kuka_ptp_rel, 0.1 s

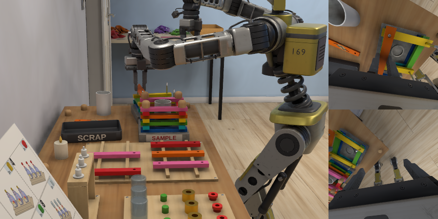R joints 104 20 -85 97 -76 98 -101, 402 -30 243, 0 0 -100, 0 -100 0, 110. L joints 77 41 -73 89 80 -98 -2, 494 211 113, 0 0 -100, -74 -67 0, 21. Torso joints 370. Base. Camera -416 1614 509, 48 -83 -28, -87 -50 1

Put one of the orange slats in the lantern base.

L: PTP_REL {A1 -0.50, A2 -0.01, A3 -0.12, A4 -0.08, A5 -0.37, A6 0.47, A7 -0.10}
L: GRIP(0.0)
